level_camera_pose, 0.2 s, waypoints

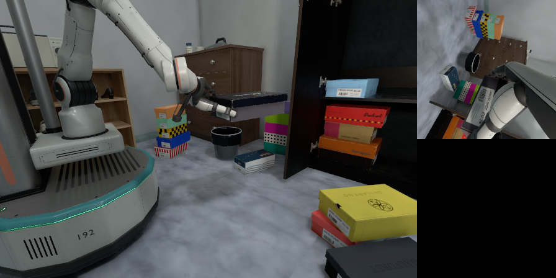R 50 125 756, 80 47 37, -42 1 91, 136, tips 22 -27 169, 30 158 171, 6 157 174, -17 162 165, -40 148 145. Base. Camera 614, -1 31 95, 100 4 0
R513531439580547537458501591136t500500500i500500500m500500500r500500500l500500500 B500500500

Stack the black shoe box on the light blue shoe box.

R513531439581547536458501591136t493526505i500474507m499481503r500495502l501500500 B555463491
